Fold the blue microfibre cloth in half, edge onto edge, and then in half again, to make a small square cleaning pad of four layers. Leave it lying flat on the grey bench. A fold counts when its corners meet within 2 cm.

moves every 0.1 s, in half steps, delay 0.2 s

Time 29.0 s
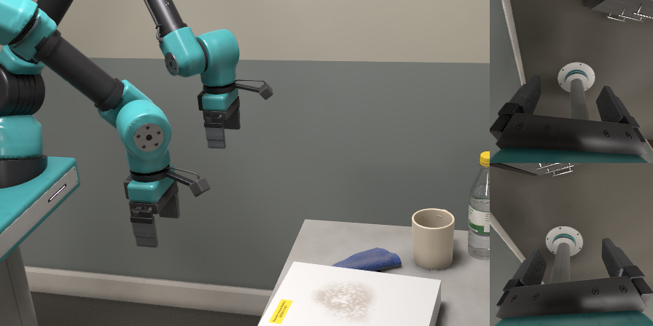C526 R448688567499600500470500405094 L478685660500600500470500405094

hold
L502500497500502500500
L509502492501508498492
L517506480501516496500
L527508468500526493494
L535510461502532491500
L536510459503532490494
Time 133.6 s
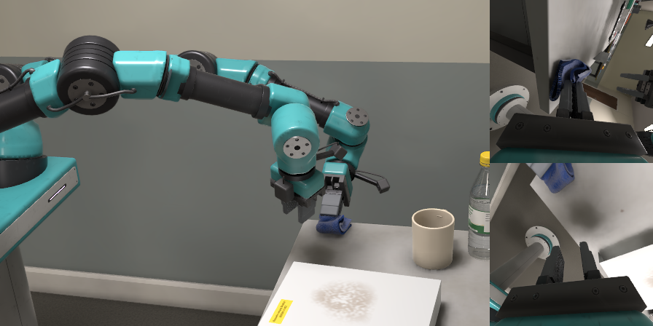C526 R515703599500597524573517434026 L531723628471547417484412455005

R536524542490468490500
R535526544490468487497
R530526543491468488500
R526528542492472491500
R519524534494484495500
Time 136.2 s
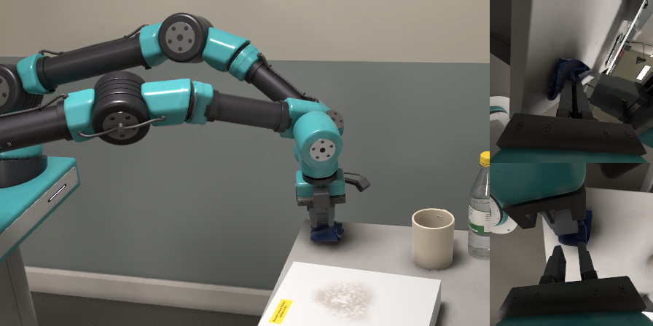C526 R525717612500599514600500496023 L526723620496555416497416445005

R490486477500504500500
R480474460500506500500 L498498499504502501500
R470470447500508500500 L500494497510502500500
R461466435500510500500 L501490496518504499500
R457470435500512500500 L500488497525508497500
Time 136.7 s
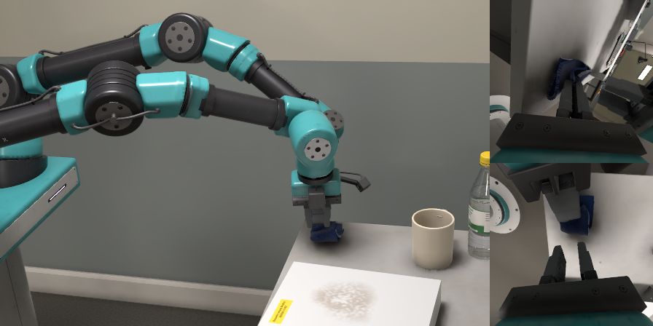C526 R521712604501599514600500491023 L526723620495558418497418443005

R452472434500512500500 L501486496531510496500
R448476436500510500500 L499486494532508497500
R447478437500510500500 L499488492532508497500
R447478437500510500500 L499488492534508495500
R447480437500510500500 L497492490535508494500
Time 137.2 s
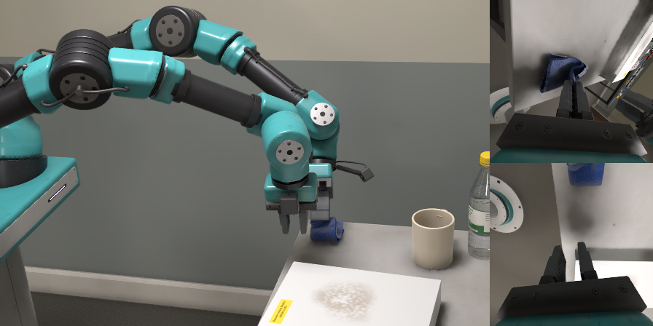C526 R508705586503599514598500481023 L526719619491577437489437423004

R451482445499510502500 L499494492533508493500
R461488458499508502500 L497496490532508491500
R477494475 L497498490530508493500
R488498486 L498498489533508493500
L497498488533508493500
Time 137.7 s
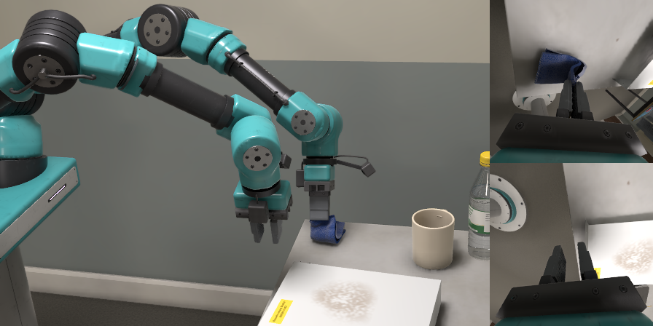C526 R496701573504599513596500473023 L525717616493593464480463409004

L498496489532506491500
L498496489529506492500
L499498492521506496500
L498500496512504497500
L498500499507502498500
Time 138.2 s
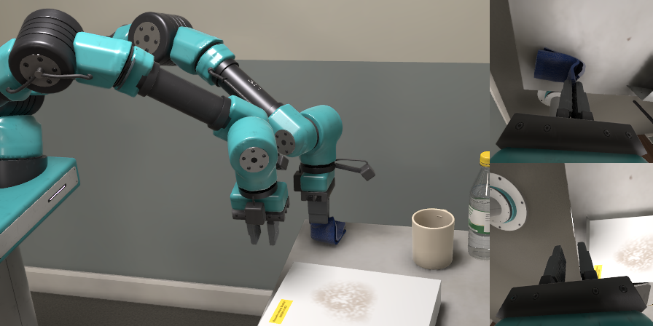C526 R496701572504599513596500474023 L525717613497600491472490404004

hold
hold
L500504500503502500510
L498506499507504498517
L497512498511508496500
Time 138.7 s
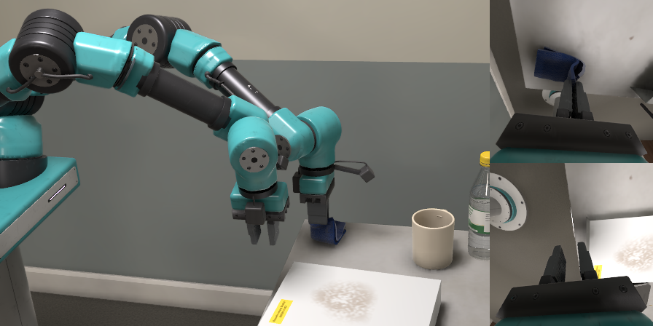C526 R496701572504599513596500474023 L524717613498600494471494405004

L497516498515512494517
L497520498518516493500
L495518496519516492505
L495518496519514492500
L495514496518514493500
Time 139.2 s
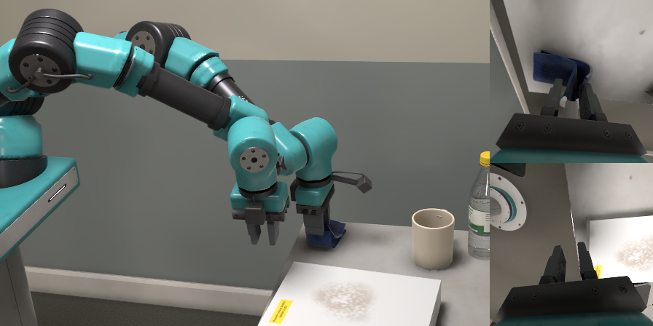C526 R496701572504599513596500474023 L523721612504600508460509409035

L497510498514510495500
L498506499508506496500
L500504500
L500500500501502498500
hold
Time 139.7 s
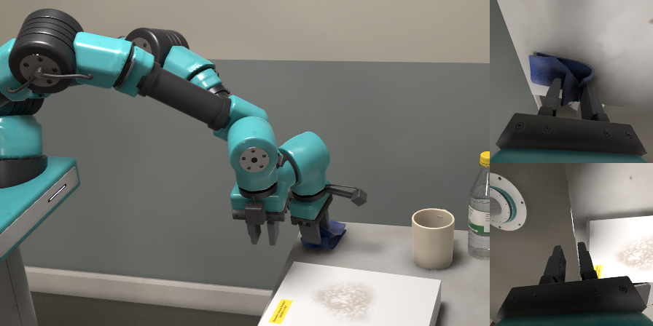C526 R496701572504599513596500474023 L523724612510598518453520414035

L500500500500500500500
L502500501500498500497
L502496501496498502500
L502492501492498504496
L503488502491498506500
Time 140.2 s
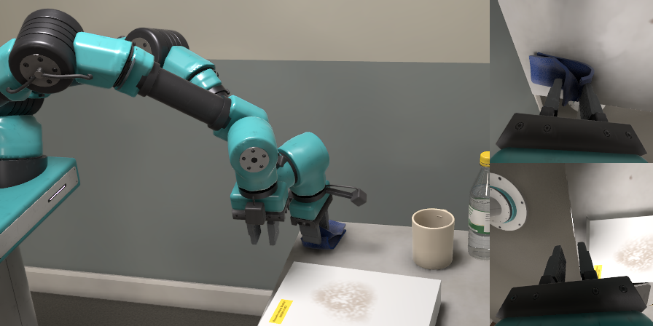C526 R496701572504599513596500474023 L523723612509598517454520414032

L503486502488496506492
L503484502488496506500
L503486502491496506493
L503490500491496506500
L503492500492498504495
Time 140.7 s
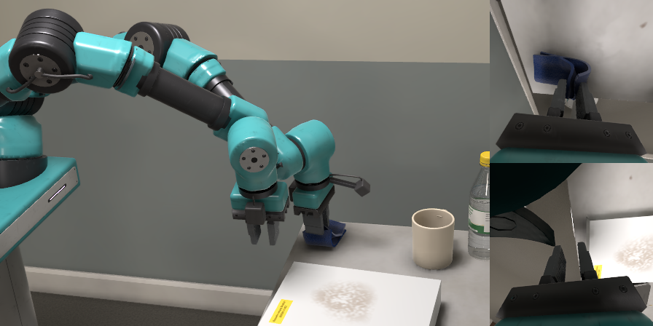C526 R496701572504599513596500474023 L524719612503600507456508410013

L502494501495500504500
hold
L500498500
hold
L500500500500498500495
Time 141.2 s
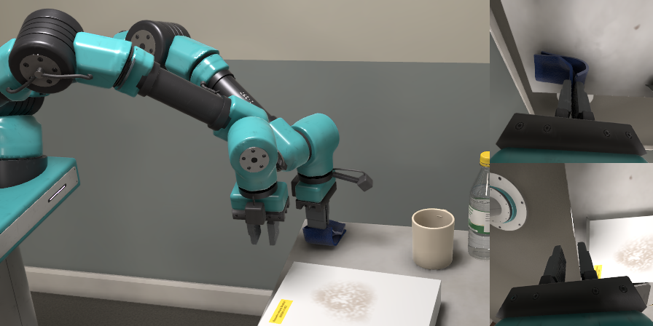C526 R496701572504599513596500474023 L524718613501600504456504410006

hold
hold
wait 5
L500498500494500501500
L503494500489496504500
L506490499482492507500
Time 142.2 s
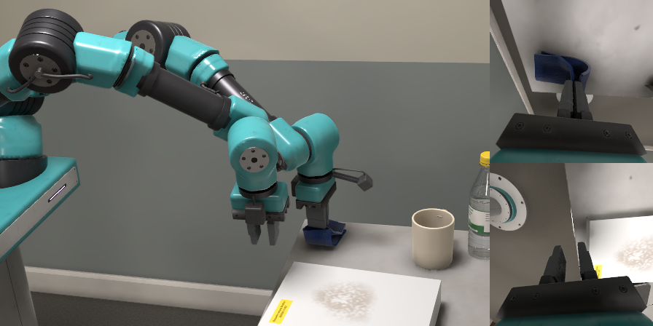C526 R496701572504599513596500474023 L524718612501600503457503410003

L507488498474490511500
L506488499470490513500
L506488499468490513500
L506490502469488511500
R502500501 L506492505469488511500
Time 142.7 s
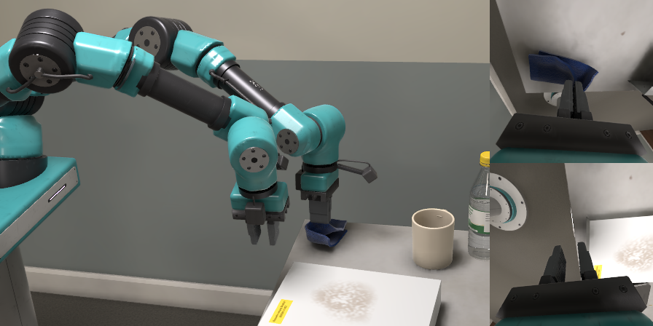C526 R496701572504599513596500474023 L525715612494598482465480408003

R508500509 L507494508467490510500
R517502518 L507496510467492510500
R531506531500498500500 L506498512467492510500
R545510544500496500500 L505502514466490509500
R549514552500494500500 L504504515466490509500
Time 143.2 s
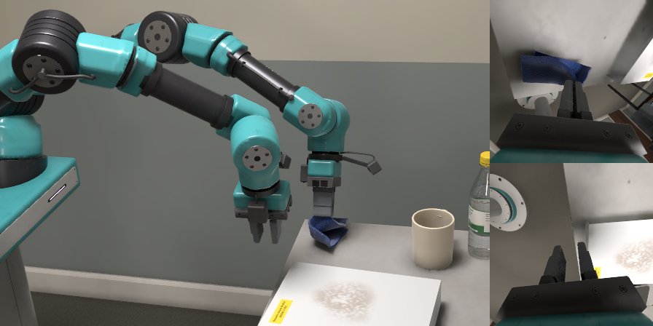C526 R499701575504599513596500474023 L527714614487587452477451416003

R549516555 L502504514467492507500
R548518556500496500500 L504506515467492507500
R548518559501494498500 L507510518467492507500
R547520558501494498500 L505514516471494505500
R545524559500496500500 L504516515471494505500
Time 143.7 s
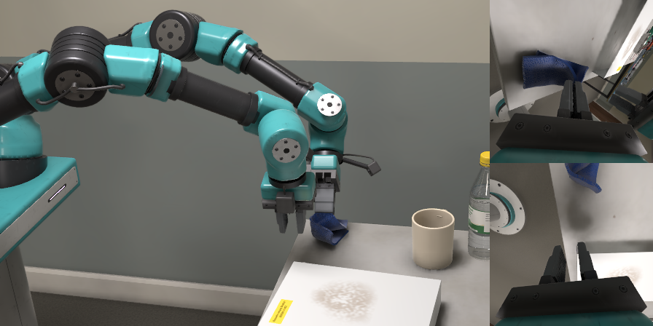C526 R512705590503599513598500478023 L528715618487567427488425434003

R541524559500496500500 L503514510478496503500
R536524552500496500500 L502508507486498502500
R525518539
R516514525500498500500 L500502503
R509504512
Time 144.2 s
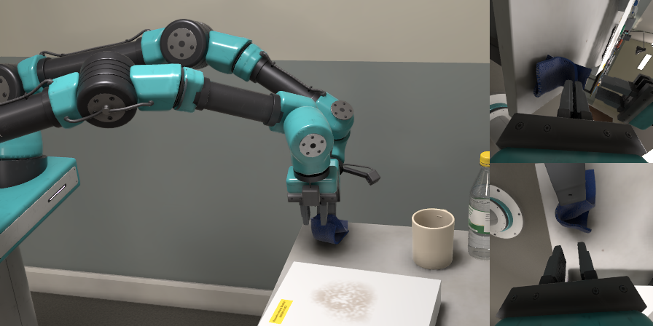C526 R524712606502599513598500483023 L529718621488550414493414450003

hold
R500500500
hold
hold
hold
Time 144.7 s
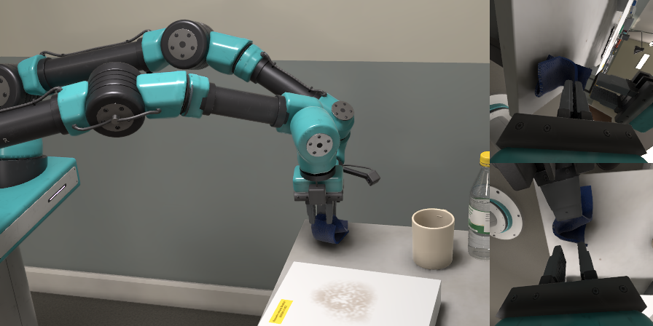C526 R525712607502599513599500483023 L529718621488550414493414450003

R496494489 L500498497503500500500
R489486474 L499496494510502497500
R475478456500502500500 L498494489520506497500
R462472441500504500500 L498492483528508496500
R451470433500506500500 L497490480532508494500
R445474433500506500500 L498490483533508493500
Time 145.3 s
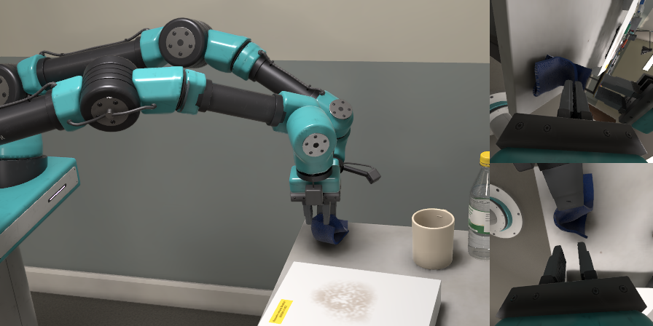C526 R521709600502599513598500482023 L529717619487559421490420441003

R441476433500506500500 L499492482533508493500
R438478433500504500500 L497496480533508493500
R437480435500504500500 L496500479534506491500
R437484437500506500500 L497500480534504491500
R437484440 L496502482534504491500
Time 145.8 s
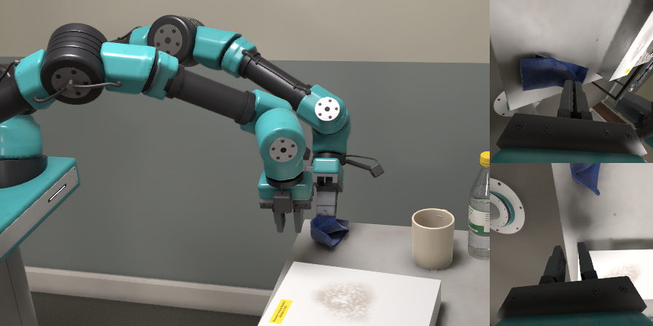C526 R505702582504599513597500477023 L528715614486582444480442421003

R441486445502504501500 L496504482534504491500
R454490458 L497506480533506490500
R472494474499502502500 L496508482534506488500
R487496490 L498510483534504488500
R495498496 L496514482534504488500
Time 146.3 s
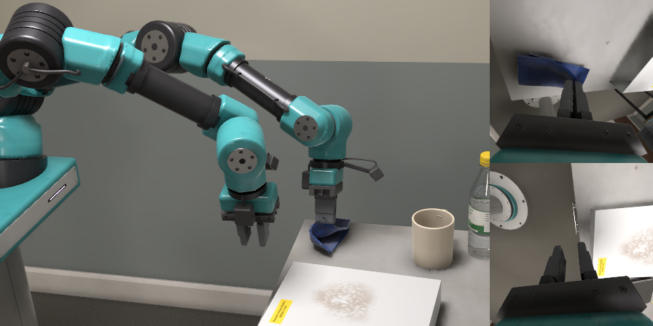C526 R490698568504599514596500474023 L527716609492596473472472408003

L495516484532504487500
L496518482531502486500
L496520485531502486500
L497520488528504486500
L497516490523504490500
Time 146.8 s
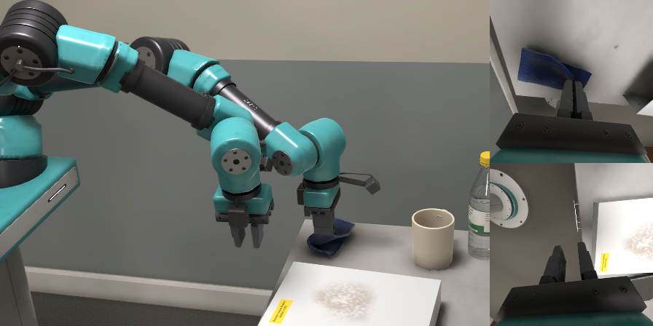C526 R489698567504599513596500473023 L526720604503600504468505405003

L498512493515502494500
hold
hold
hold
L500500503503502500500
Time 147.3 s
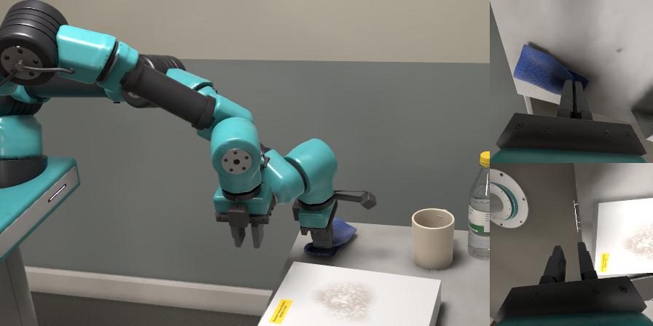C526 R489698567503599513596500473023 L526723603510598518467521408003

L501502506505506496500
L504504508508510496500
L504502511511512496500
L506504512510512493500
L504502511510512493500
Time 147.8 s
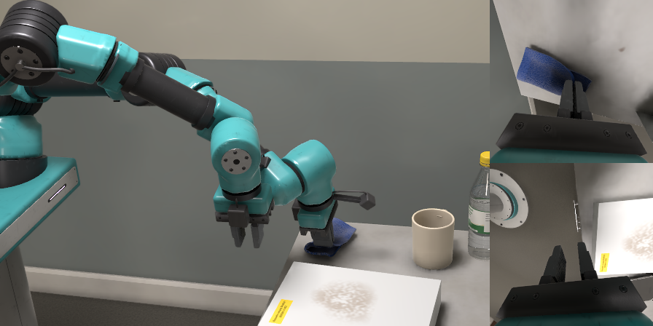C526 R489698567503599513596500473023 L526724604514596523462527412003

L503504510509510494500
L502502507506506495500
hold
L502500501502502501500
hold
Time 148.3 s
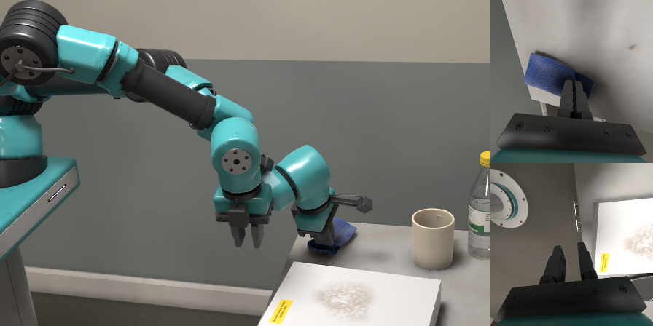C526 R489698567503599513596500473023 L527724606521594528457534416003

L500502500500500500500
hold
L500500500
R500500497500500500540
R497500488500500500540 L498500496503502500500
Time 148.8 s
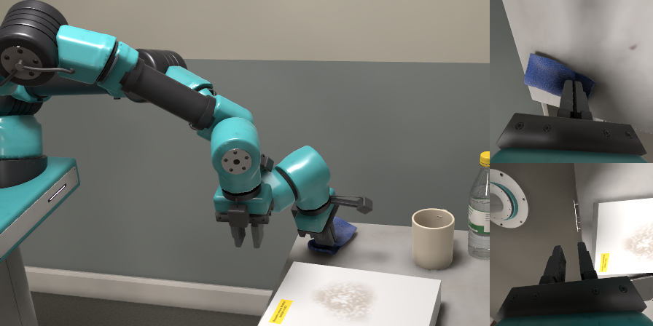C526 R489698567503599513596500473023 L527724606520594528456534417003

R492500474500500500540 L494500491
R485500454500500500540 L491500486506504499500
R480500437500500500540 L492502484506504499511
R478500433500500500540 L492502487
R480500437500500500540 L496498492502502501517
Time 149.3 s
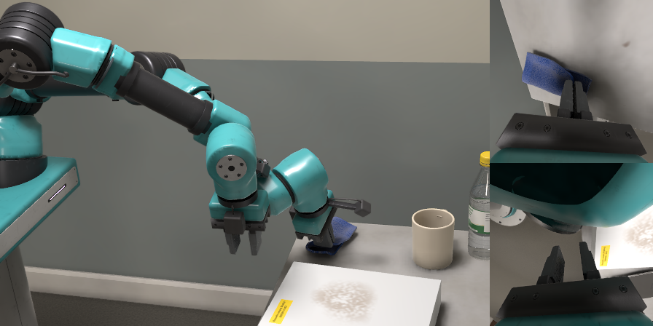C526 R486698557503599513596500473038 L526725604521593530455537419005

R484500448500500500540 L496492492496502505500
R489500464500500500538 L496490492491502508511
R495500484 L500480497486504512500
L502474504481504516511
L505470514481504516500
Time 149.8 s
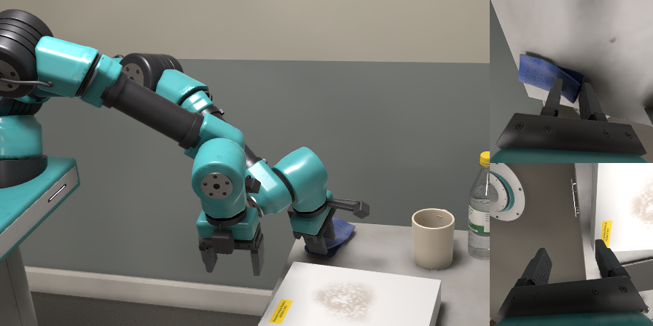C526 R482698545504599514596500473087 L525721602515596523450527418037

L506474522481504516507
L508484529483504512500
L512494534484504511505
L510502533486504509500
L509506532490504507500
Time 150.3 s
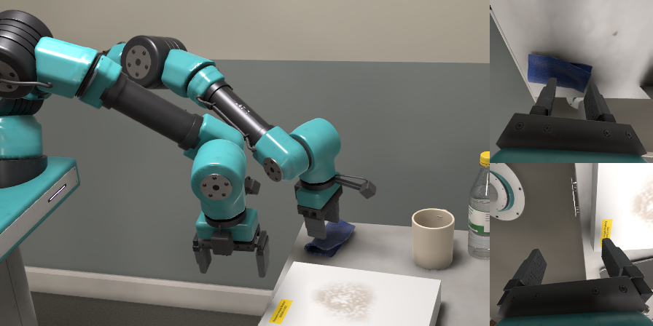C526 R482698545504599514596500473094 L527717608505600507445508417054

L506504525492502507500
L505504516495500504500
hold
hold
hold
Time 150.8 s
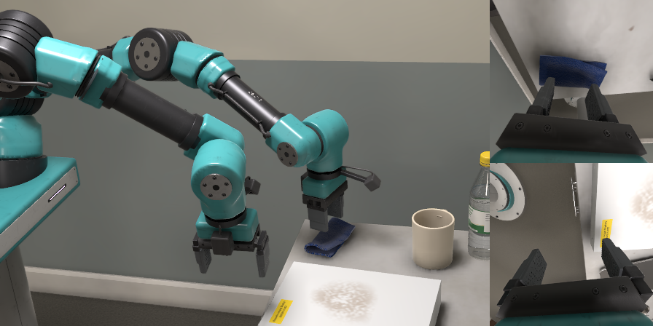C526 R482698545504599514596500473094 L529718614500600500443500418054

L496502499
L492506497500500500493
L489510494
L485514494500498500486
L482514494
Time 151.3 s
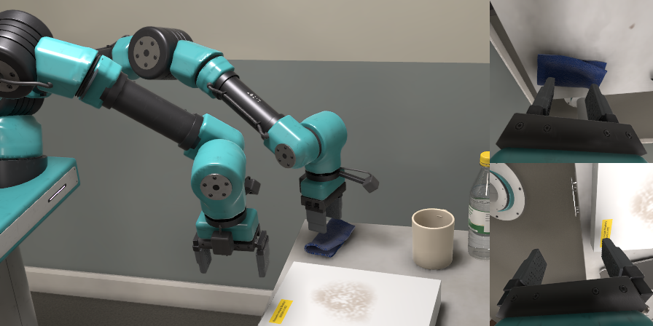C526 R482698545504599514596500473094 L527719613500600500444500417054

L485516494500496500484
L491516496
L496516499
L500512500499496502500
L501510498500492500500
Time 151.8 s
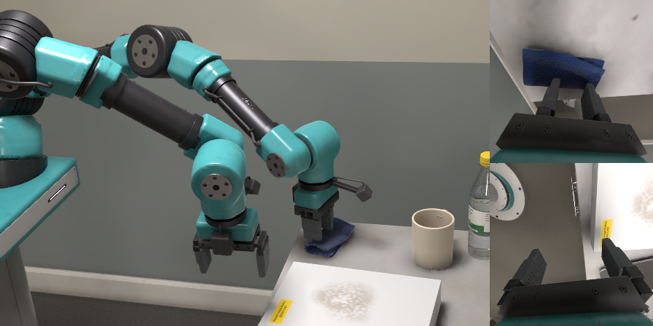C526 R482698545504599514596500473094 L524723612500600500445500416038

L501506498500488500500
L504506498500486500500
L506506499500484500500
L504504498500484500500
L504504498499484502500
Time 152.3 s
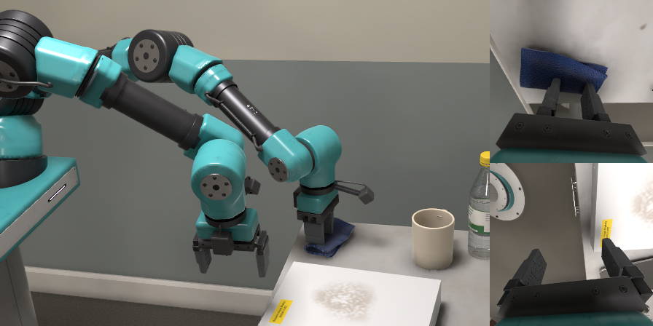C526 R482698545504599514596500473094 L525725611500600500456500410038

L502506497496486502500
L504508498490490503500
L504506498488494503500
L501506498489496504500
L500504500492496504500
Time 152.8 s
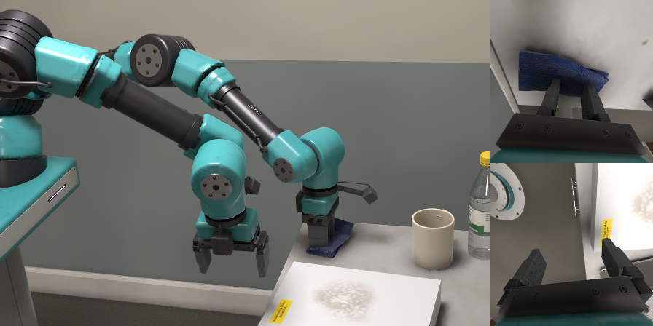C526 R482698545504599514596500473094 L526727611498600493466493406038

L498506499496494502500
L495504496497490500500
L494504495500484500500
L492506494500480500500
L492504491500478500500
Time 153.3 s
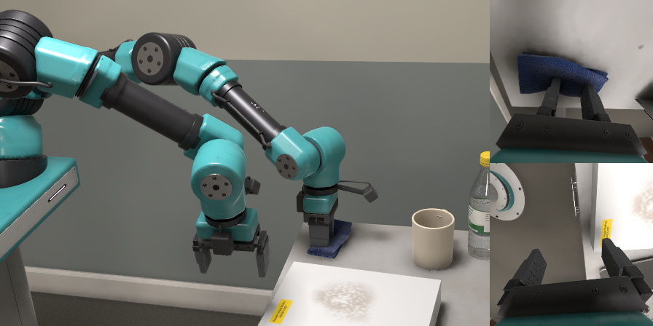C526 R482698545504599514596500473094 L525727610498599490475490404038

L492504491499478502500
L490504490499478502500
L492504491500478500500
L492506491502482501500
L494504495500488503500
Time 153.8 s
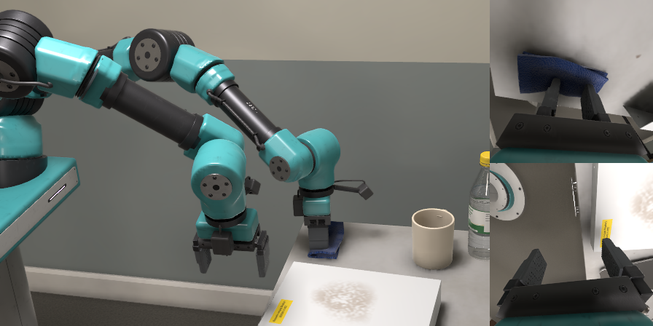C526 R482698545504599514596500473094 L523727608500599490495490401038

L496496499
L499490502502500501500
L498478499504502498500
L498472496507502498497
L499476492514506498500
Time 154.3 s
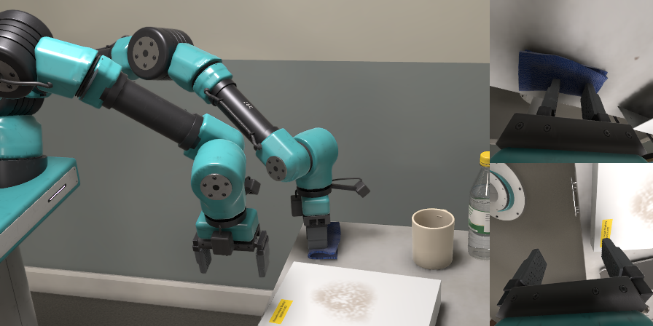C526 R482698545503599514596500473094 L522724607500600492500492400038

L499488484520512497500
L500494477521514496500
L499498474524512495500
L499500472522512494500
L499500472519512494500
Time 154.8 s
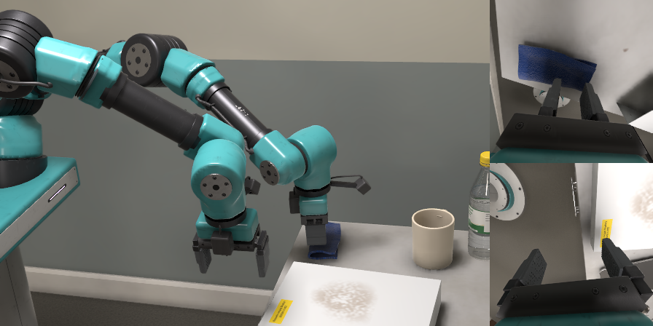C526 R482698545503599513596500473094 L522721603503600509490509401034

L500502480514508498500
L498502486508504499500
L501500496504502498500
hold
hold
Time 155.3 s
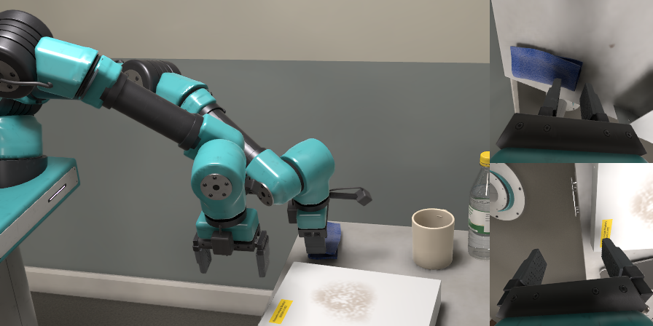C526 R482698545504599514596500473094 L522721598507598520484521404034

hold
L500504497
L501506496500498500503
L502510494
L502512494500498500500
L502514494500496500500
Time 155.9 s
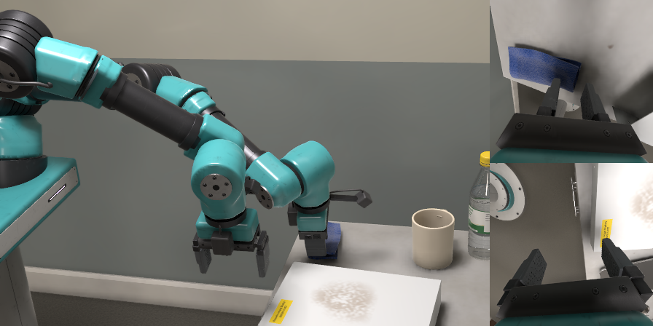C526 R482698545504599514596500473094 L522722597507598520485521403037

L502514497500496500500
L502514501
L502514507
L502510507
L502506507
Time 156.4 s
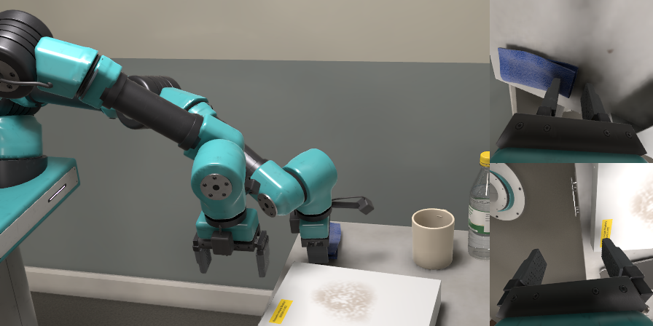C526 R482698545504599514596500473094 L523726597506598520487521403037

L499502504
hold
hold
hold
L500502500
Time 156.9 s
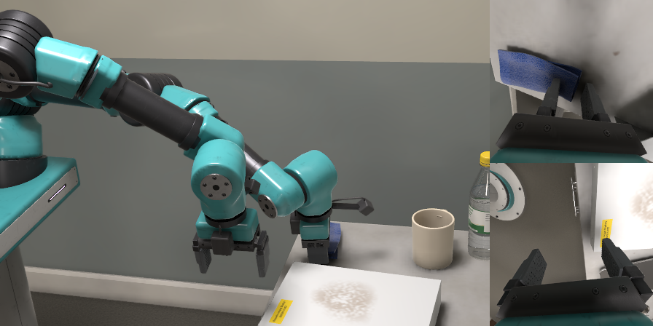C526 R482698545504599514596500473094 L523727598506598520487521403037

L500506500
L500510500
L500512500
L500500500
hold
hold
